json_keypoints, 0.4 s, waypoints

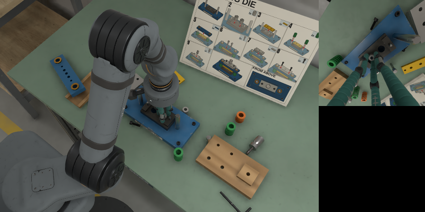R 469 -60 52, 0 0 -100, 1 100 0, 20. Camera 111 -365 970, 36 32 -88, 61 -79 -4
{"arm": {"points": [469.0, -59.3, 172.1, 469.2, -79.9, 52.2, 469.4, -39.4, 52.1]}}

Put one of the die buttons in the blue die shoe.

{"arm": {"points": [469.4, -59.7, 174.6, 469.4, -87.4, 54.6, 469.4, -31.9, 54.6]}}
